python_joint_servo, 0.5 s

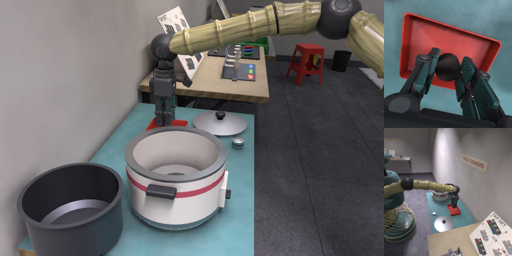R joints 122 22 36 64 -43 -73 5, 946 -257 88, -1 0 -100, -26 96 0, 37. Torso joints 430. Camera 473 541 545, 37 -80 -47, -90 -44 3
arm.servo_j([2.135, 0.378, 0.625, 1.118, -0.750, -1.278, 0.083])
arm.gripper.move(0.037)
torso.move(0.430)

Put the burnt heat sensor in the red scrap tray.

arm.servo_j([2.092, 0.381, 0.607, 1.140, -0.764, -1.207, 0.091])
arm.gripper.move(0.000)
